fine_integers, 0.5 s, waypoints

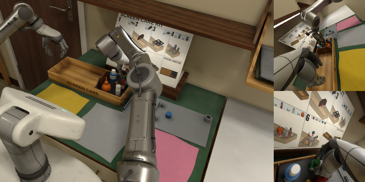R 743 77 103, 2 -2 -100, 70 -71 3, 31, tips 15 27 134, 26 74 135, 6 74 135, -11 43 71. L 621 411 190, -1 0 -100, -50 86 0, 35, tips 14 -25 134, 25 -76 135, 7 -76 135, -11 -43 71. Base. Camera -114 -281 800, 72 24 -65, 39 -92 9
74274,7694,10276,28833,11841,148,3125,1464,2685,13435,2574,7423,13545,649,7439,13519,-1052,4318,7127,62103,41111,18953,8168,-30262,45,3505,1436,-2514,13436,2538,-7639,13550,693,-7639,13538,-1072,-4346,7128,0,0,0

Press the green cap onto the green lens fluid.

74233,7662,12086,28834,11838,151,3123,1462,2684,13435,2572,7427,13542,646,7367,13520,-1057,4324,7072,62090,41124,18957,8168,-30265,41,3512,1407,-2490,13438,2557,-7619,13553,715,-7643,13545,-1070,-4346,7138,-10,-7,-2
